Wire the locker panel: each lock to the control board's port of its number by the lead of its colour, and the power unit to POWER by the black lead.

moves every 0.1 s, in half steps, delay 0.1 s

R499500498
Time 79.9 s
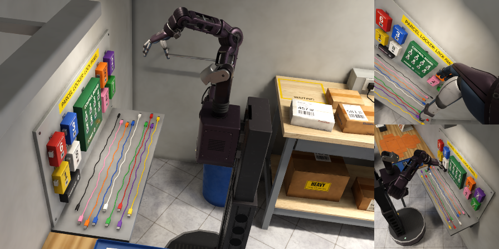C536 R481686629500600499401500511081t513490603i518589604m503590605r489590602l476588586e560670652

B500500502
B498500507
B497499515
B495498523
B494498530
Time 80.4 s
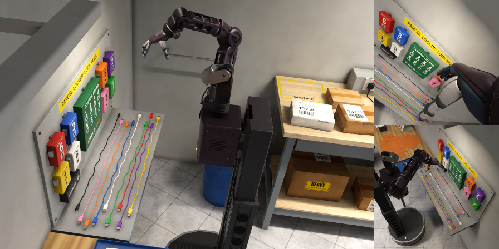C536 R480686626500600499400500506081t513490603i518589604m503590605r489590602l476588586e558670652

B492497536
B491497543
B490497549
B489496555
B487495561
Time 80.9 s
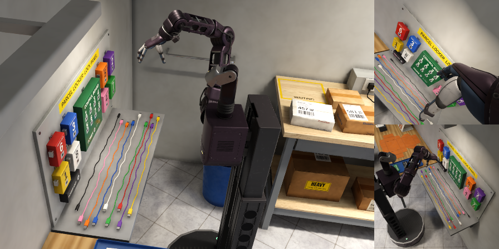C536 R477686612500600499401500489081t513490603i518589604m503590605r489590602l476588586e549670652

R501500497 B486495566
B485495570
B485494572
B485494576
B484494578
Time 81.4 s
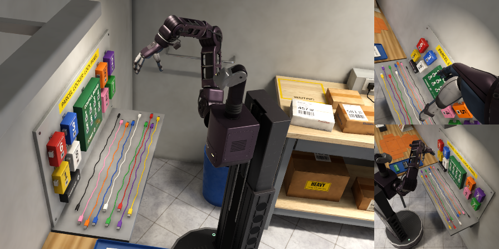C536 R476686591500600499407500463081t513490603i518589604m503590605r489590602l476588586e535670648

B483494580
B483493582
B483493583
B483494582
B483494581
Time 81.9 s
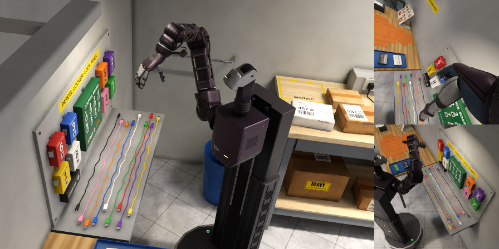C536 R483686567501600499423500436081t513490603i518589604m503590605r489590602l476588586e521670640

B484494579
B484494577
B485494575
B485494572
B486495566
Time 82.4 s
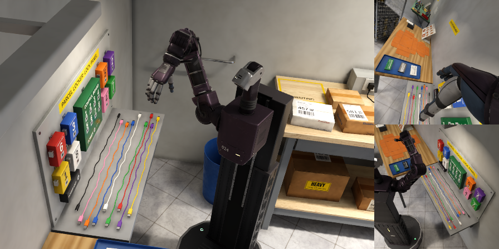C536 R495686547501600499445500416081t513490603i518589604m503590605r489590602l476588586e511670628

B487495561
B488496558
B489496552
B491497545
B492497539
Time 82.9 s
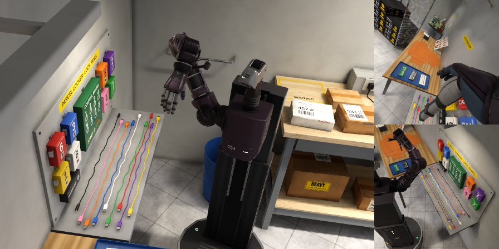C536 R509686535501600500466500406081t513490603i518589604m503590605r489590602l476588586e506670618

B494498532
B495498525
B496499517
B498499510
hold
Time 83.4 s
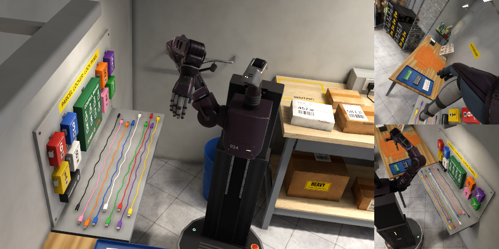C536 R513686532501600500472500404081t513490603i518589604m503590605r489590602l476588586e504670614

hold
hold
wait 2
R502498499
R502486499e498488501
R503470498e498470501
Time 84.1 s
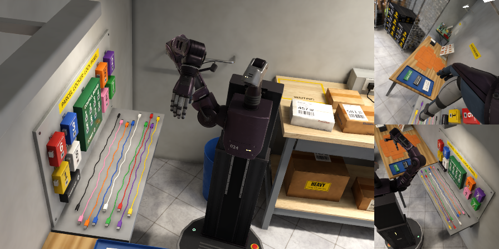C536 R513686532501600500472500404081t513490603i518589604m503590605r489590602l476588586e504669614

R503458498e498458501
R503456498e498456501
R502462499e498462501
R502476499e498476501
hold
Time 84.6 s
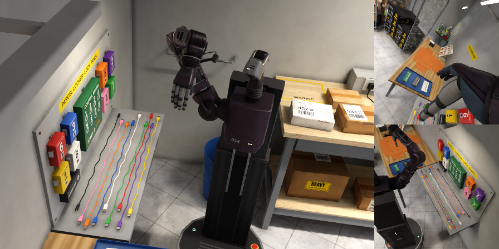C536 R513676532501600500472500404081t513490603i518589604m503590605r489590602l476588586e504659614

hold
R503500498
Rm500499500
Ri498500500m500484499r500491501l500498501
Ri496500500m500463488r500464495l502480506
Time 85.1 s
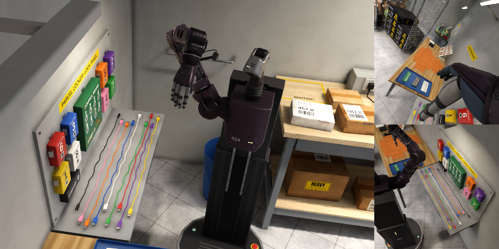C536 R513676532501600500472500404081t513490603i517589604m503585605r489588603l476587586e504659614

Ri496500500m501454468r502447472l505455497
Ri497500500m502466464r502458456l506449473
Rm501485474r502482464l503469461
Rl502491469
Rm500499494l500500489
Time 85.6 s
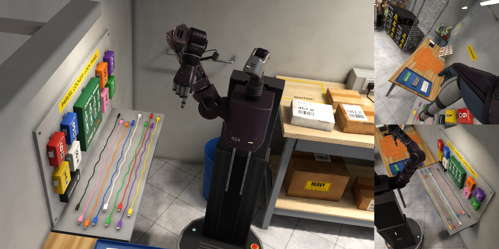C536 R513676532501600500472500404061t513489603i513589604m505537566r491533560l482532554e504659614

Rr500500496l501500496
Rr500500498
R503500498499502498500r500500498l500501498
R504500500499504494500r500500499
R506498499496506490500
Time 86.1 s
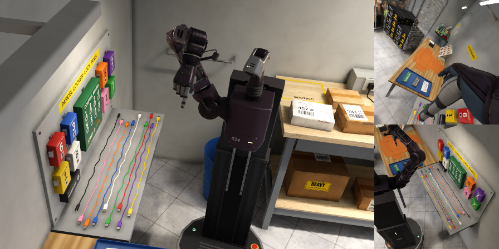C536 R513676532503600499471500404061t513489603i513589604m505536563r492533556l482533550e504659614

R507498500495508484500
R509498499493510481500
R512496500492514476500
R513496499492516472500
R513494499492518468500
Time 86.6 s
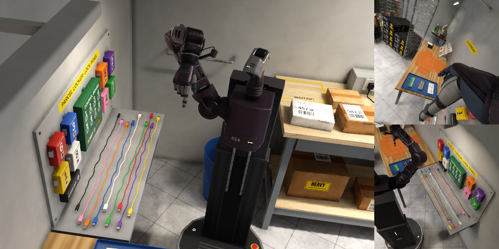C536 R516675532521597492461501408061t513489603i513589604m505536563r492533556l482533550e502661616

R514492500491520463500
R514490500492522458500
R516486499491524451500
R516484499491526447500
R515482502493526443500
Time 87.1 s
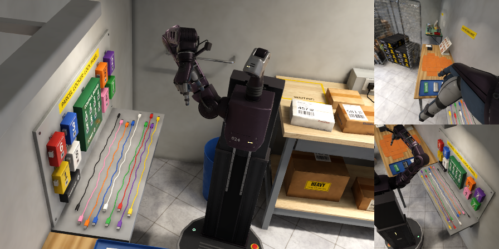C536 R520671532554581477446513417061t513489603i513589604m505536563r492533556l482533550e499665620

R514478503495526439500
R513474502498528433500e477526516
R511472503499528427500e476528518
R508470505504528422500e477530516
R506466506506528416500e478532518
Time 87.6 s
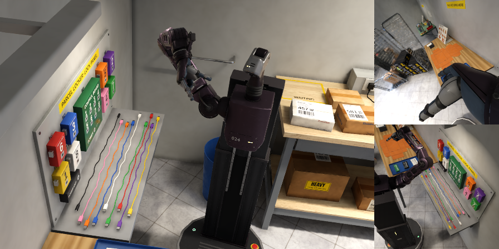C536 R524663532584536459445547431061t513489603i513589604m505536563r492533556l482533550e494671625

R501464506509526412500e477534516
R497464507514524409500e476536515
R494464509518520404500e475538513
R489466509523516401500e475538513
R485468510527512396500e474540511
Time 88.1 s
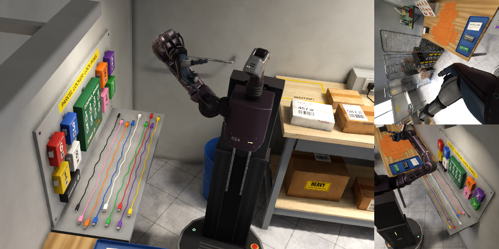C536 R522652534577472442492585449061t513489603i513589604m505536563r492533556l482533550e489680629

R482470509532508393500e475542509
R479474511536502391500e475544506
R479480511541496387500e474546504
R478484509545488387500e474546500
R479488508550480387500e474546495
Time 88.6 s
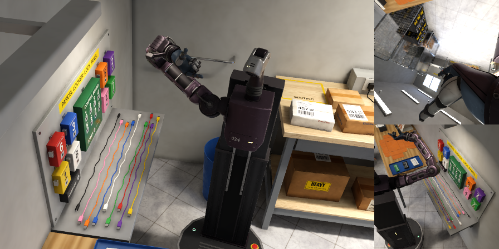C536 R514644537529441425573564478061t513489603i513589604m505536563r492533556l482533550e482691630

R483492506551472386500e474546493
R485494507554466386500e475546490
R489496505557458384500e474546485
R492496505559448383500e472550477
R495494503559436383500e467554466
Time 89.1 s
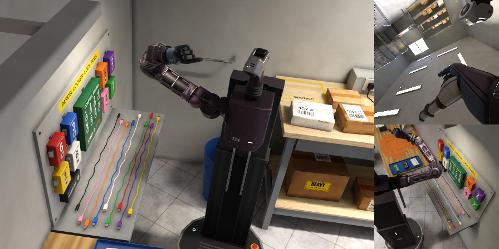C536 R509644539509469405592467520061t513489603i513589604m505536563r492533556l482533550e476703627

R499488503556426382500e462564446
R503480498546422392500e456576419
R502474496519436417500
R494472499495462447500
R485472502478484464500
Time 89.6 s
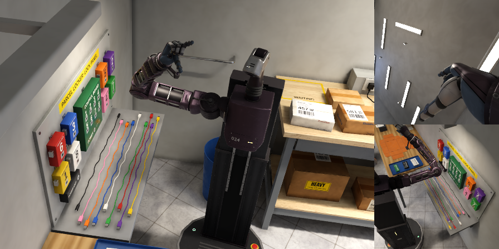C536 R509639540544475414520409537061t513489603i513589604m505536563r492533556l482533550e466721606

R470476505473496468500
R457484506473502468500
R446494503476504465500
R434506501480506461500e540580383
R429518495487506456500e555580381
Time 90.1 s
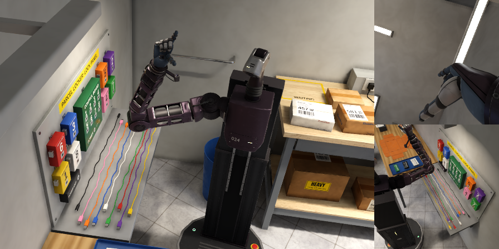C536 R496635542531445422493417556061t513489603i513589604m505536563r492533556l482533550e470742575

R423532487491504456500e567574388
R423544482496500455500e576568399
R424556484498490452500e588560403
R429566492498474447500e595550410
R436576507492450441500e602542418
